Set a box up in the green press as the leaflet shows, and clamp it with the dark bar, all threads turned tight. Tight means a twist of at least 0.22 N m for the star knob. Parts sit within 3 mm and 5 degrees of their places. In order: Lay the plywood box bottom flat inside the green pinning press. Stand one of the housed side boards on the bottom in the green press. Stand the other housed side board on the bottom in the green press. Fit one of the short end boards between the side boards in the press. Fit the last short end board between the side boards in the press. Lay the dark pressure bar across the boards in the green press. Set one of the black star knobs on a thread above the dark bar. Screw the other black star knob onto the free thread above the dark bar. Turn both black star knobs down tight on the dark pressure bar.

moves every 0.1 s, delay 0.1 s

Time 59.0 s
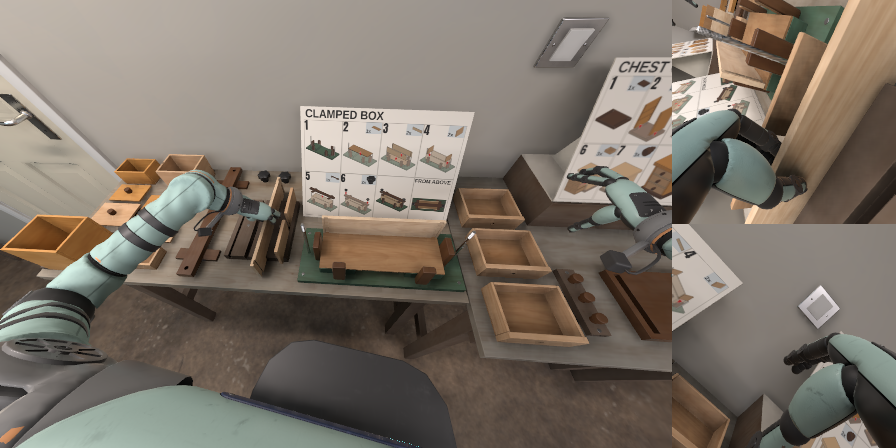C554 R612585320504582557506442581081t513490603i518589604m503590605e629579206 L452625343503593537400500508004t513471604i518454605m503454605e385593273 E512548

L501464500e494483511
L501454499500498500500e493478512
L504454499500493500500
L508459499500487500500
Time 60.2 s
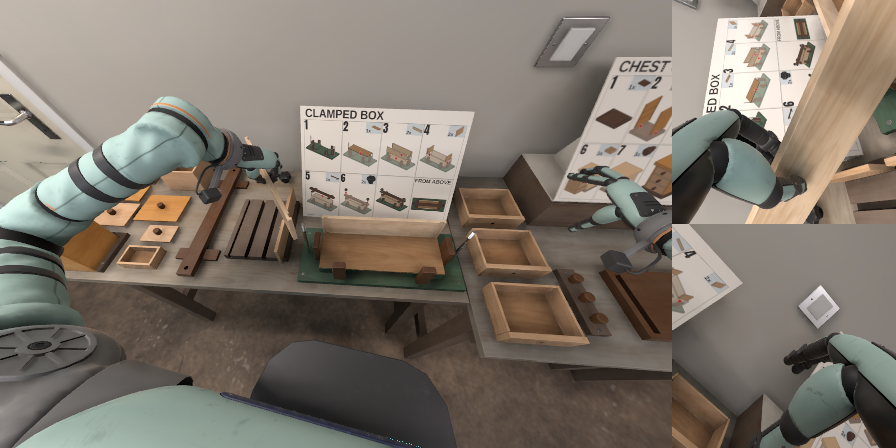C554 R612585320504582557506442582081t513490603i518589604m503590605e629579206 L463586343481593532413500450004t513470604i518454606m503454605e386566293 E512548

L527487495500482500500
L533490494501482500500
L540495492501482499500
L546500490500483499500e554492537
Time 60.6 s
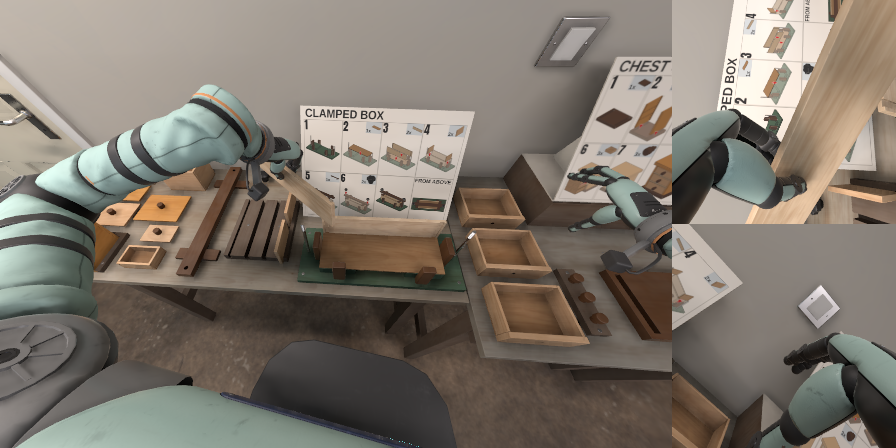C554 R612585320504582557506442582081t513490603i518589604m503590605e629579206 L477582341473593526430500428004t513470604i518454606m503454605e401561308 E512548

L549505488500485500500e560492533
L550508487500486500500e562490527
L550509486500486499500e562487521
L548510485500486499500e562484515
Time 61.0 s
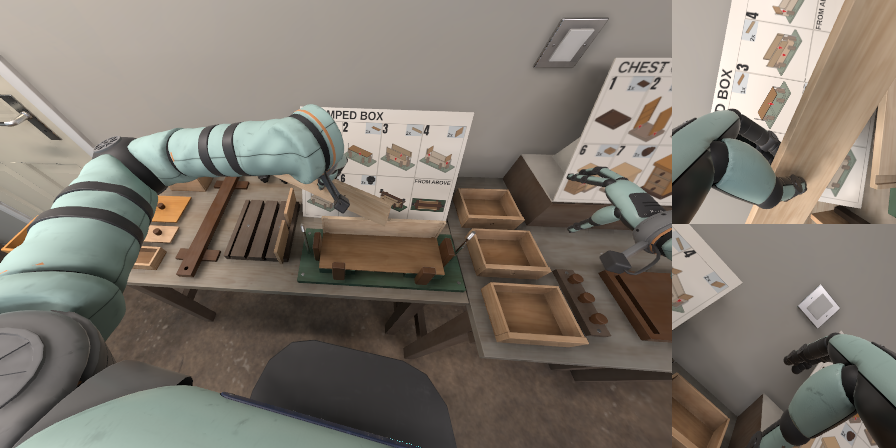C554 R612585320504582557506442582081t513490603i518589604m503590605e628579206 L499587335467593519448499414004t513470604i518454606m503454605e428556320 E512548

L546511482500485499500e562481509
L544512478500485499500e563479502
L539512470500484499500e562470495
L531514464500483499500e560462488
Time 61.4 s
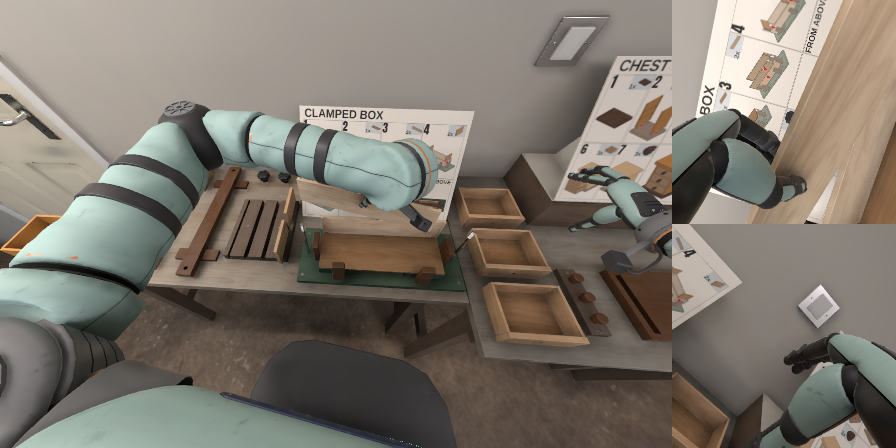C555 R612585319504582557506442582081t513490603i518589604m503590605e628579206 L518593325463592511470500405004t513470604i518454606m503454605e456544321 E512548

L520515460500483499500e553462483
L511515461500485499500e543474482
L505514473500490499500e529491487
L502513486499495499500e515498493
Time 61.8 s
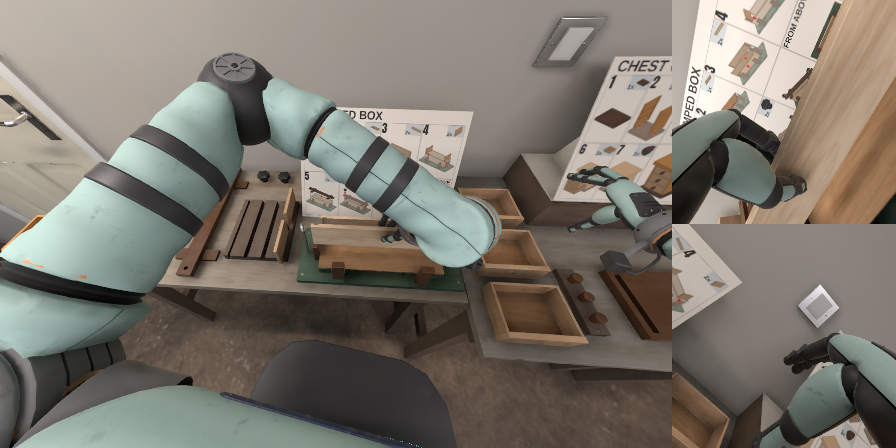C554 R611585320504582558506442581081t513490603i518589604m503590605e628579207 L524600311462593504491501400004t513470604i518454606m503454605e474533315 E512548

L500508494499498499500
hold
hold
hold
Lt500486496i499510496
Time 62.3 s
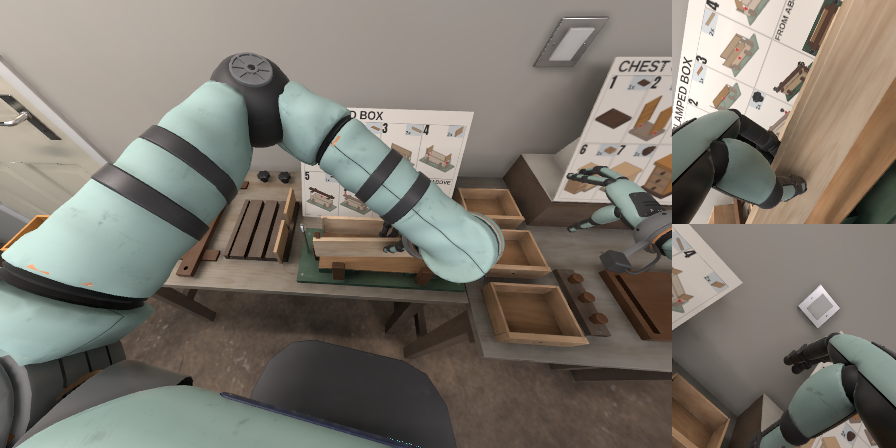C554 R612585320504582557506442581081t513490603i518589604m503590605e628579206 L525603309463593503493500400004t513470604i518454606m503454605e477532313 E512548

hold
L498498499
hold
hold
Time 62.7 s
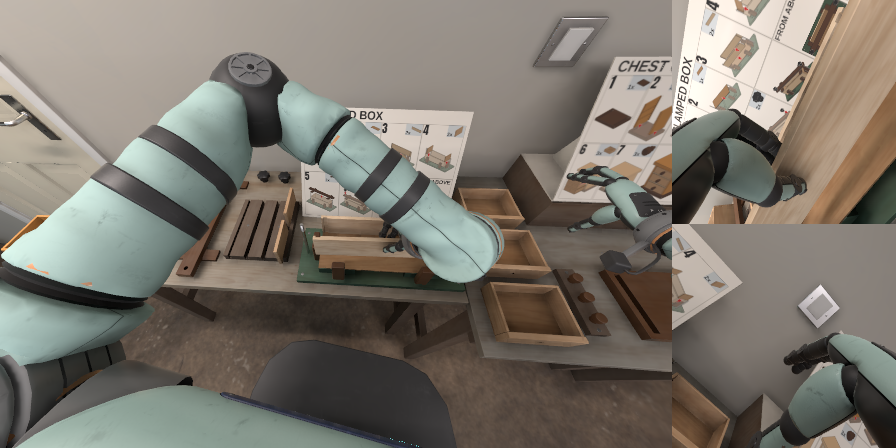C554 R612585320504582557506442581081t513490603i518589604m503590605e628579206 L525603309463593503493500400004t512471605i518454605m503454605e476532313 E512548

hold
L499510499499501500500
L500522498498501501500
L500525496498501501500
L499522494498501500500e503523501
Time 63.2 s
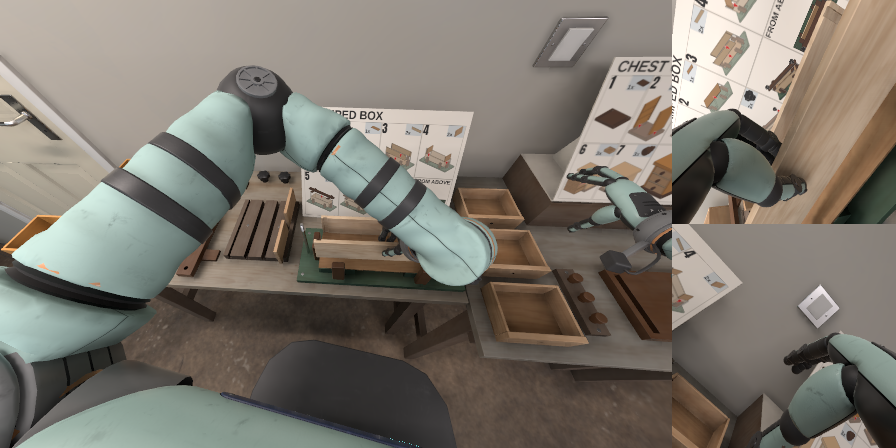C554 R612585320504582557506442581081t513490603i518589604m503590605e628579206 L525609309462592501492498400004t512471605i518454605m503454606e478538314 E512548

L498517493e501519501
L498511494499500499500
hold
L499501498
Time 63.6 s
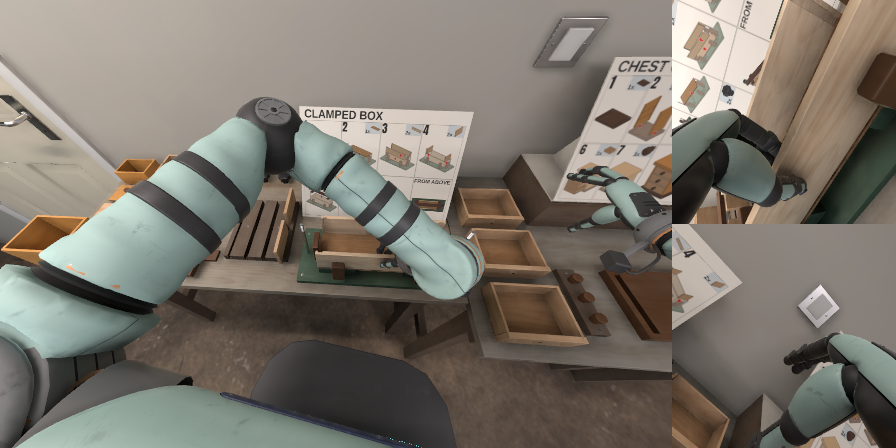C554 R611585320504582557506442581081t513490603i518589604m503590605e628579206 L525616307462593500491496400004t512470605i518453606m503453606e478544314 E512548

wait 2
Lt500490496i499508497m501505498
Lt500497499i500503499m500502499
Lt500501500i500499500m500499500
Lt500501500i500499500m500499500
Lt500502500i500498500m500498500
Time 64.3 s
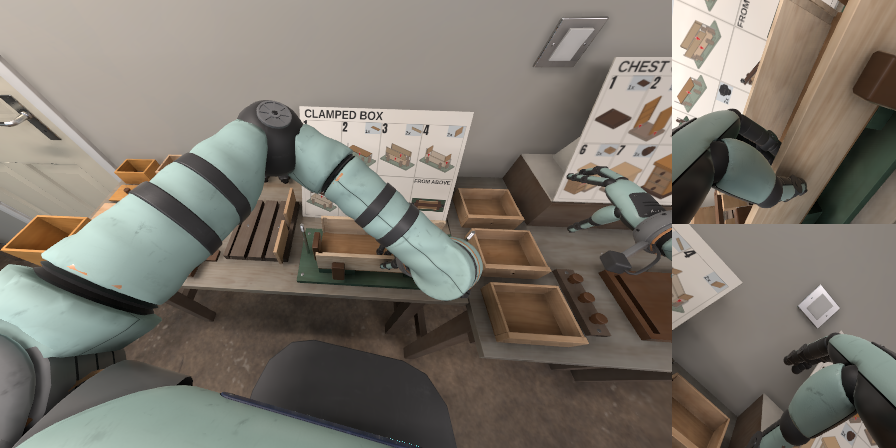C554 R612585320504582557506442581081t513490603i518589604m503590605e628579206 L525617306462593500491496400007t512471605i518451606m503452606e478544314 E512548

Lt500503500i500498500m500498500
Lt500505500i500494499m500494499
Lt500510500i500489499m500489499
Lt501508500
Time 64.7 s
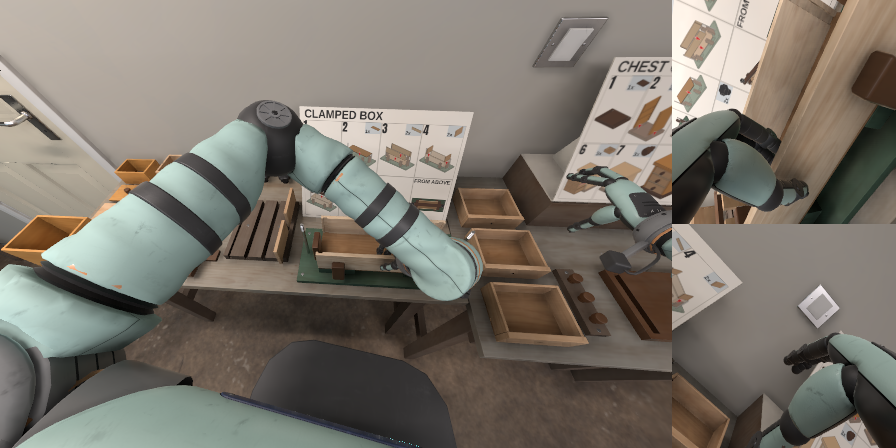C554 R612585320504582558506442581081t513490603i518589604m503590605e628579206 L525617306462593499491496400018t512476605i518446605m503446605e478544314 E512548

Lt501505500i500494500m501494500
hold
hold
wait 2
L499497499
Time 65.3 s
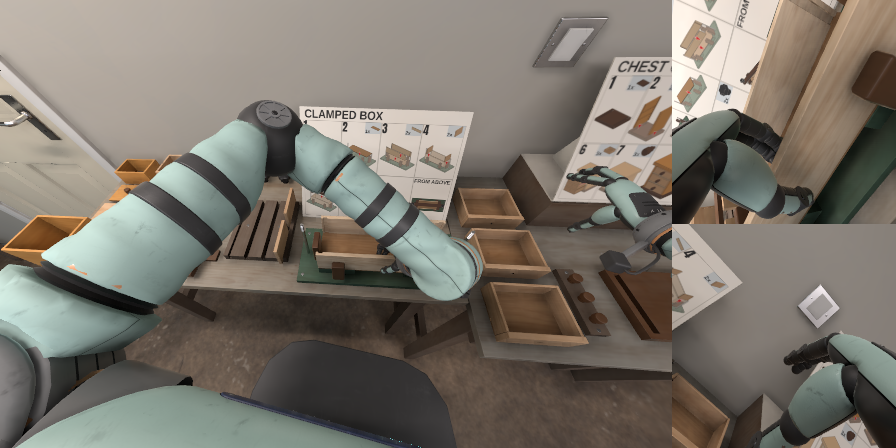C554 R612585320504582558506442581081t513490603i518589604m503590605e628579206 L525617306462593499491496400029t513481605i518440605m504440605e478544314 E512548

L502489499
L504481500500501500500
L498473506500505500500
L489470512499510499500e474491511
